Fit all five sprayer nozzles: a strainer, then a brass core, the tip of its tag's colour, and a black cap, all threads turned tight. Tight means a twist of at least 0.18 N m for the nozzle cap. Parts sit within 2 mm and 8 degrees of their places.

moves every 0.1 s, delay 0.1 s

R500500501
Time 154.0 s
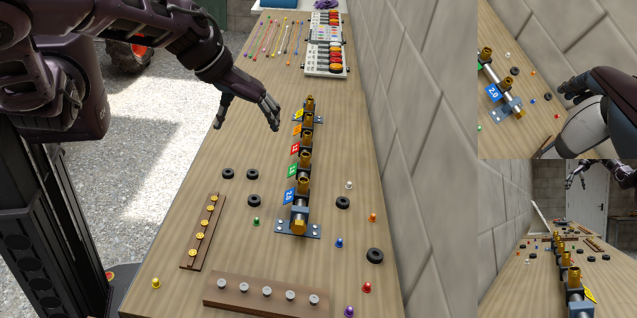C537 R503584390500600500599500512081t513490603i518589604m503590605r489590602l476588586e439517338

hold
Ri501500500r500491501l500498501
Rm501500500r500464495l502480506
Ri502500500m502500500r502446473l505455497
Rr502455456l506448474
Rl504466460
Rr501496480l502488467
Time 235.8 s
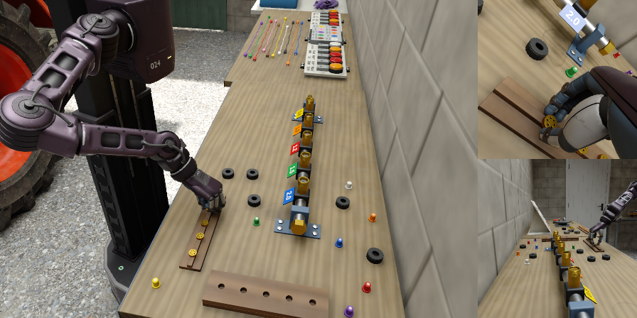C537 R483656411500600500597500477014t513524605i520550606m505551606r492534556l482533551e403584393

hold
Rt500506499l501500498
Rm499496499r500500498l501500498
hold
hold
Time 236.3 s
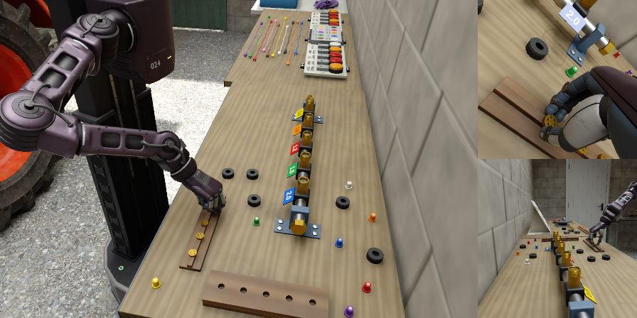C537 R483657411500600500597500477013t513526605i520551605m506551605r492534553l482533548e403584393

hold
R504492506
R509485512
R519481522500501500500
R527481531
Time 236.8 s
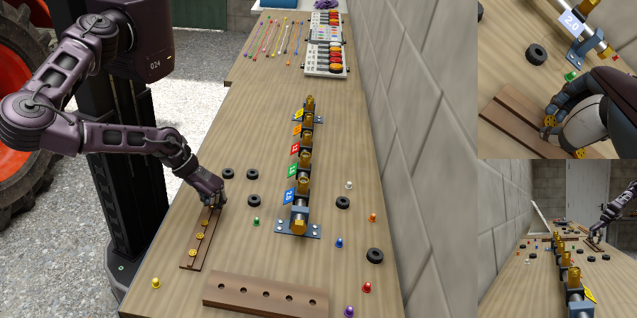C537 R485654413500600500597500477013t513526605i520551605m505551606r492534552l483533547e405584393

R535481539500501500500
R537482542500501500500e553508504
R537482543500502500500e557504507
R537482543
R537483543
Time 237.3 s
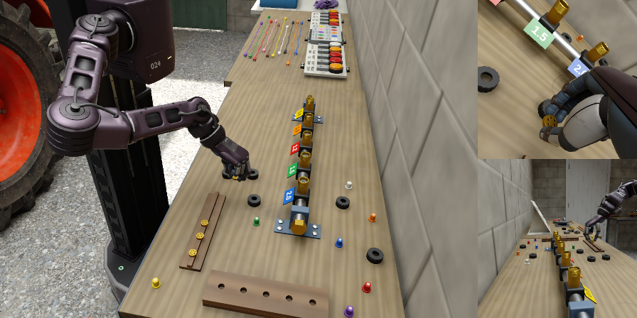C537 R501645431500600500597500475012t513526605i520551605m505551606r492534552l483533547e427587393

R538483543500501500500m500497499r500501499l500501499e560490520
R537483544e561477524
R537483543e560467530
R537484544500501500500e556463535
R537484543500502499500
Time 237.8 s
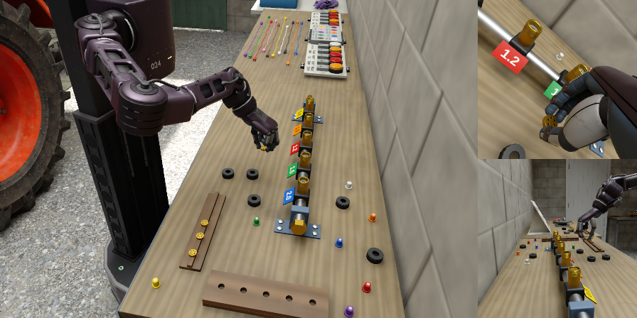C537 R520636451499600500596501473013t513526605i520551605m505551606r492535551l482534546e457580404

R537484543
R537485543500501500500
R537485543500501500500
R537485544
R536487543500501499500
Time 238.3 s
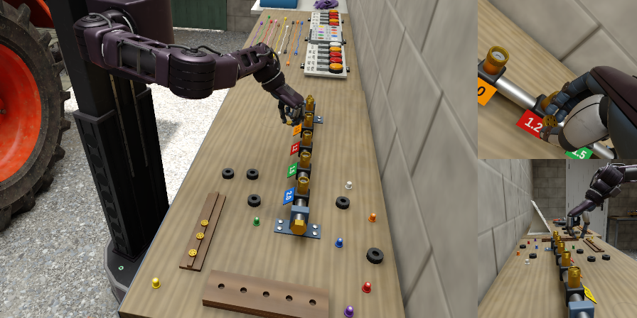C537 R539629472499600500596501471012t513526605i520551605m505551606r492535551l482534546e479573423

R533489540500501499500t500506498
R526493532500501499500t500507498i500497499m500496498r500500499l500500499
R519496522
R509499511
Rt499505499i500498500m500497499e503488507
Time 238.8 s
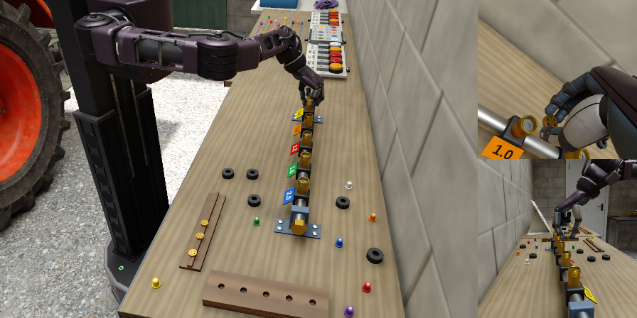C537 R555624489499600500595501469012t513526604i520550605m505551605r492535550l482534546e489573443

Re500488503
Re501489502
Rl500500501e501491502
Re500491503
hold
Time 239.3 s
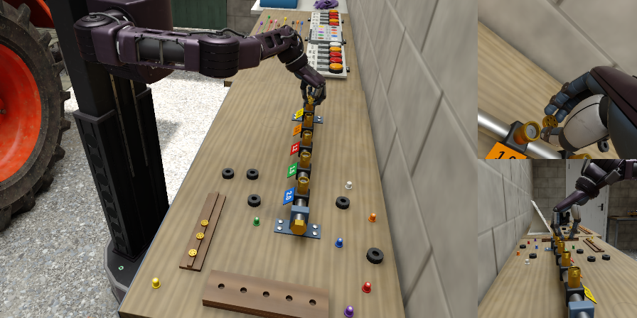C537 R555625490500600500595500469012t512526605i520550605m505551606r492535550l482534546e489573444

R499500500
hold
Rt501506499r500500501
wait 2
R499512501
R499523501e501510503
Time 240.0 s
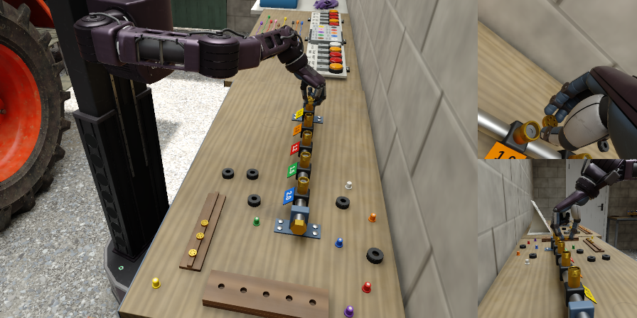C537 R555625490500600500595500469012t512526605i520550606m505551606r492535551l482534546e489573444

R499522501e501512503
R500513501500501500500e499511501
R499506501e500510502
R499504501t501504498m500497499e499505500
Rt500501500i500499500m500499500
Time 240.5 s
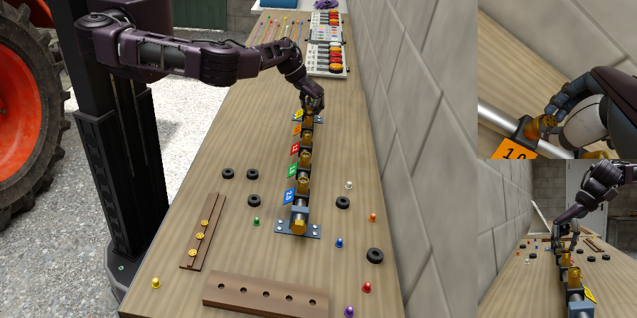C537 R555633490500600500595500468012t512526605i520550606m505551606r492535551l482534546e489578445

Rt500499500i500501500m500501500
Rt500497500i500504500m500504500
Rt500496500i500506500m500506500
Rt500495500i500506500m500507500r500500502l500500501
Rt500498500l500499502
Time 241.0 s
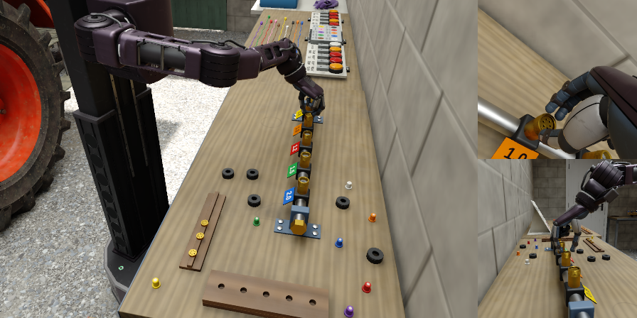C537 R555633490500600500595500468020t512522605i520555606m505555606r492535551l482534546e489579445

Rm500501500l501499502
Rr500500502l501499502
hold
Rl500500501
Rr500500501l500500501
Rt500501500
Rr500499501
R497496498t500497500i500503500m500503500
R494489494
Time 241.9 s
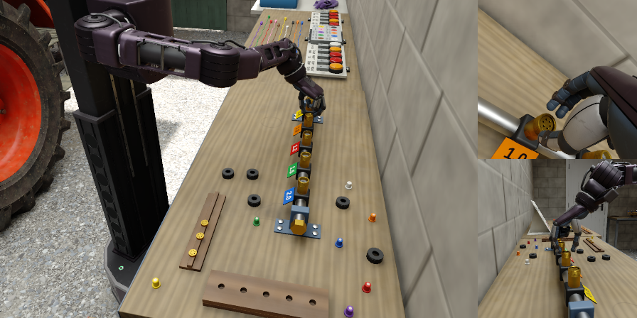C537 R555633490500600500595500468023t512521605i520557606m505557606r492534555l482533550e489579445

R487485485
R479488475e490477470
R470493464
R465497458e478473457
R463500456e473475456
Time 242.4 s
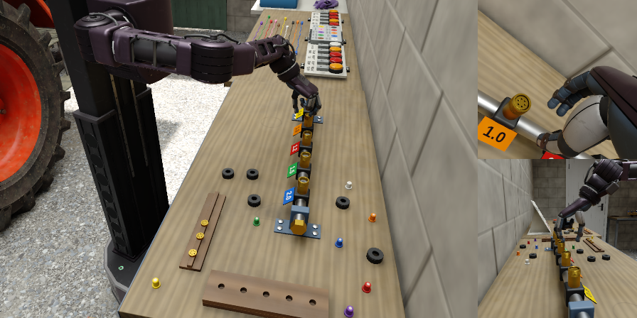C537 R548628481500600500595500468030t512518605i520560606m505560606r492533555l482533550e485572434

R463502455e471476460
R463504456e467485460
R463505455
R463505456
R463506456
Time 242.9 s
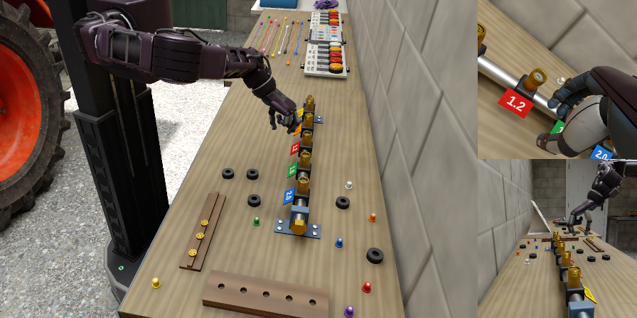C537 R529630458501600501595500468030t512518605i520560606m505560606r492533555l482533550e469563413

R464507457
R464508456
R464508456
R464508457
R465509458
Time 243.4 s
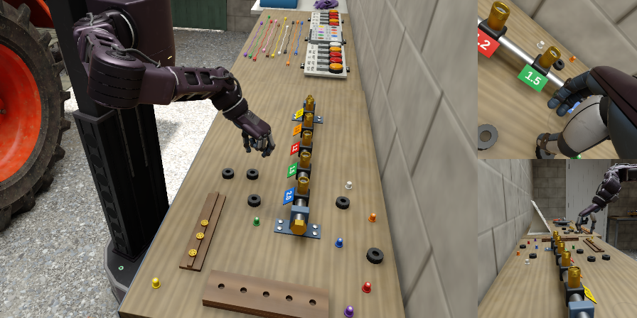C537 R511633436500600501595500468030t512518605i520560606m505560606r492533555l482533550e444566397

R465510457e442505487
R465511457e443504492
R465512457
R466513459
R468514461
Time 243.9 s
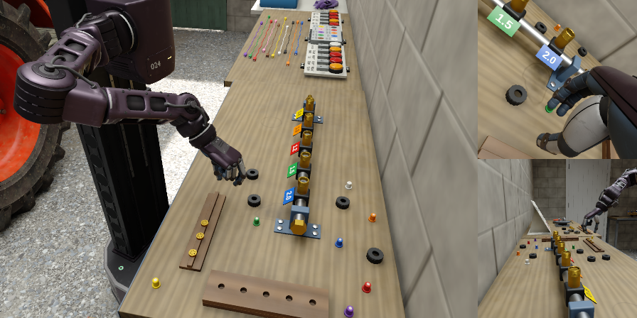C537 R493639414500600501595500468030t512518605i520560606m505560606r492533555l482533550e415569391

R473514467
R479513475
R488509486
R495504494
hold
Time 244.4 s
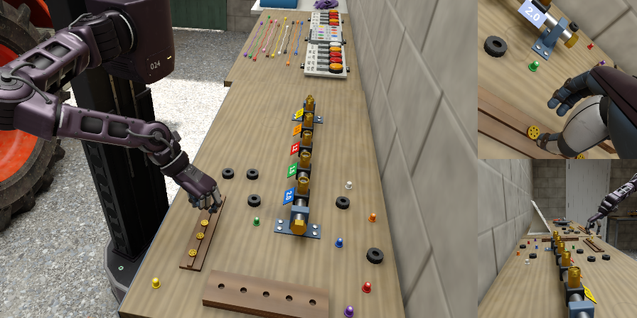C537 R480645399500600501595500468030t512518605i520560606m505560606r492533555l482533550e398573393

hold
hold
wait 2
R502500502
hold
hold
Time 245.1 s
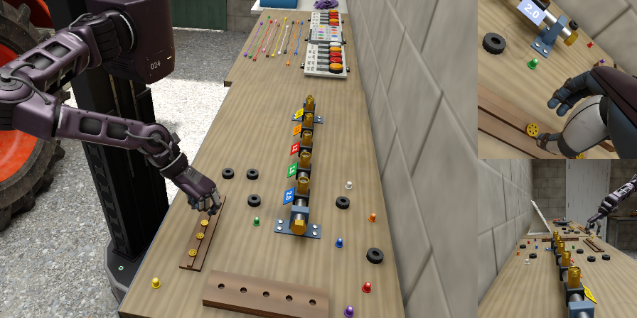C537 R480645399500600500595500468030t512518605i520560606m505560606r492533555l482533550e398573393

R500499501
hold
hold
R500509500t501506499i499497499m500498499
R501517500t501509498i499496499m500496499r500500498l500500498
R501523500t500504499i500498499m500498499r499500500l500501500
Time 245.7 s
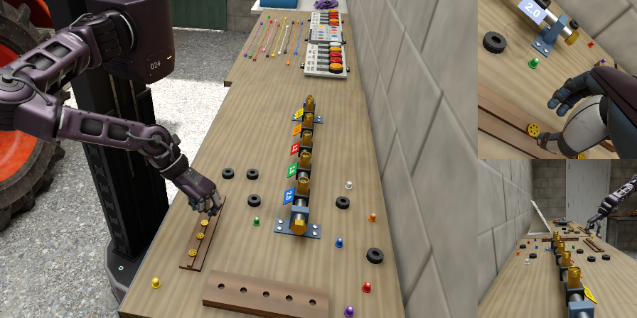C537 R480647399500600500595500468026t513520605i520559605m505559605r492533555l482533550e399573393

R501521500t500505499i500498500m500498500r500501498l500500499
R500517501m500499500r500500498l500500498
R500511501l500500498
R500506501t500495501i500501500m500501500r500500502l500500501
R500503501r500500502
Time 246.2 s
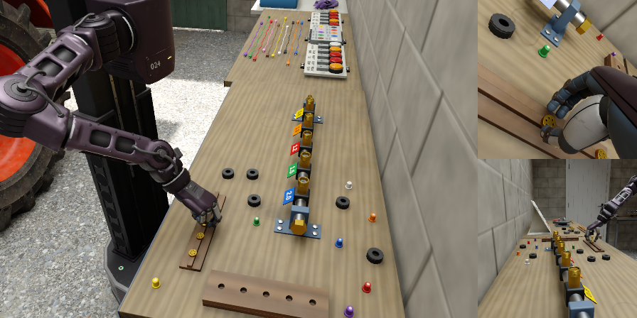C537 R480656399500600500595500468017t513527603i520556605m505557605r492534553l482533547e403576392

R500501501
Rr500500501l500500501
hold
Rt500505500i500497500m500496500
hold
Ri500497500
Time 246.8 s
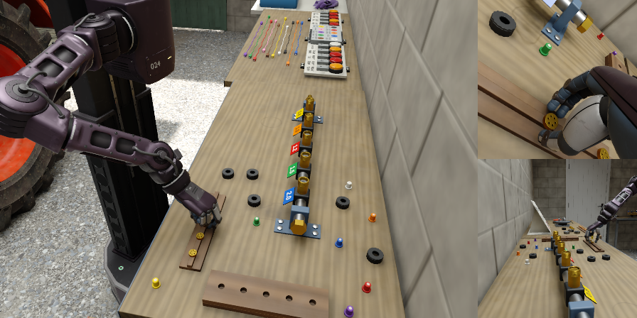C537 R480656399500600500595500468021t513523604i520556605m505556605r492534555l482533550e403576392

Rt500504500i500497500m500496500
Rt500504500i500497500m500496500
Ri500496500m500496500
Rt500499500i500496500m500501500
Rt500503499i499500500m500499499
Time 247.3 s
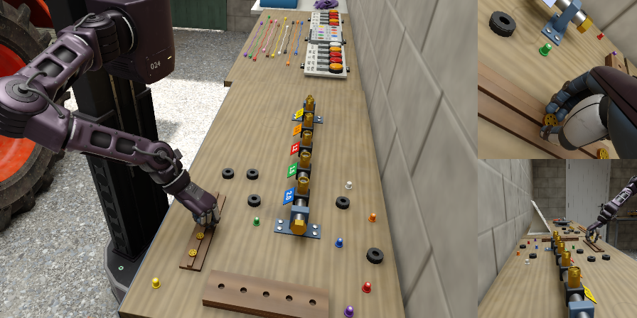C537 R480656399500600500595500468013t513527605i520552605m505552605r492534555l482533550e403576392

Rt500508498i499500500m500497499r500500498l501500498
Rt500508498m500497499
Rt500505499r500500497
Ri500498499l500500498
hold
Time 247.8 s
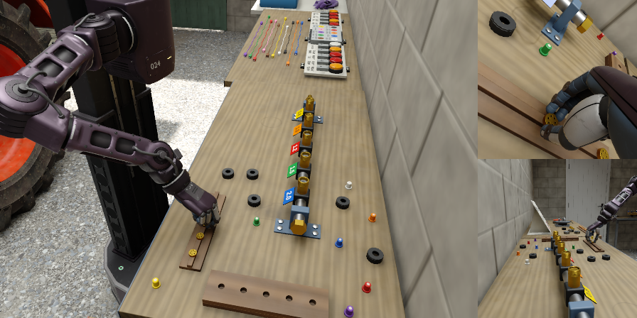C537 R480656399500600500595500468013t513528605i519553606m505553605r492534553l483533548e403576392

Rr500501499l500501499
hold
R501499502
R505492505
R510485510r499500499l500500499
R520480520
R529480529t500505498
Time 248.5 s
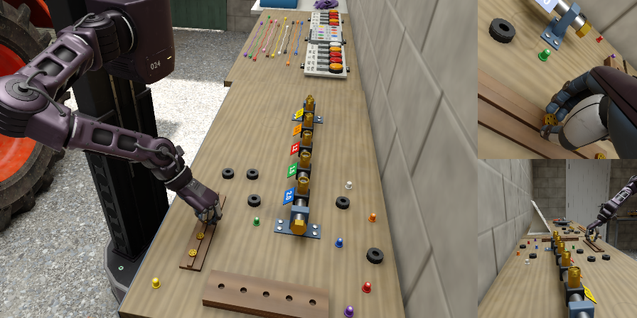C537 R482654400500600500595500468013t513527605i520553605m505552605r492534552l482534546e404576392

R537479536
R540480539r500501499
R541481541t500506499m500497499e554493504
R540481541
R540481540l500500499
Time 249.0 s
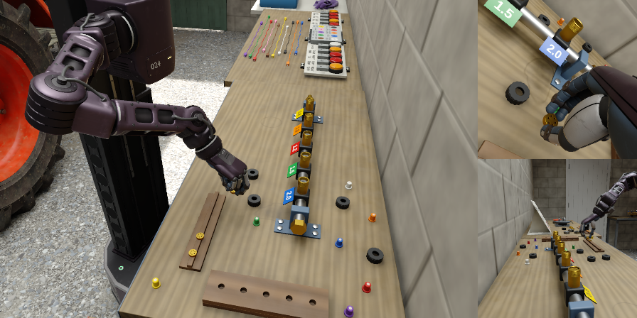C537 R500644417500600500595500468013t513528604i520553605m505552605r491535550l482534546e424574391

R540481540
R541481540
R541482541e552489524
R541483541e549489527
R540483541e546491530
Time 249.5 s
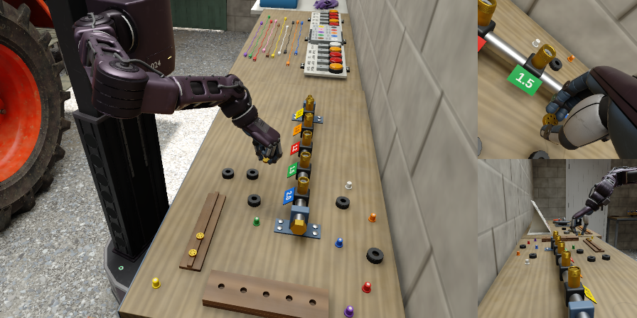C537 R520635436500600500595501468012t513528605i520553605m505553605r491535550l482534545e450570399

R540484541e542494532
R540482540e540493535
R538485539e536496536
R536487537e532497536
R529492530e525499531
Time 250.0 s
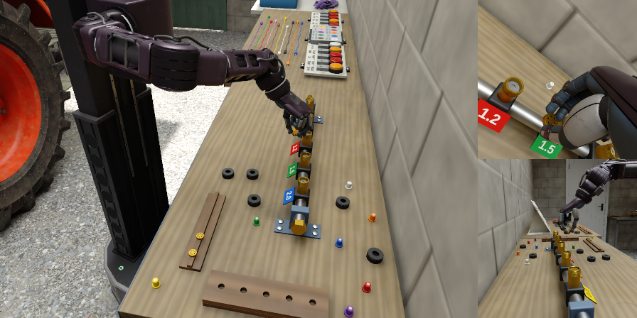C537 R541627455499600500595501468012t513528605i520553605m505553605r491535550l482534545e472566415

R520496521e517500523
R511498512
hold
hold
hold
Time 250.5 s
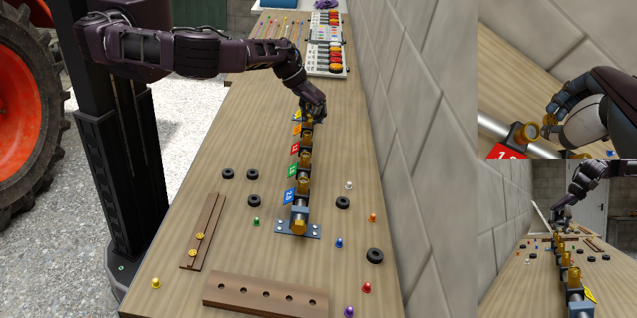C537 R550625464500600500595501468012t513528605i520553605m505553605r491535550l482534545e480565425

hold
R499500501
R498500501
R498500500
hold
hold
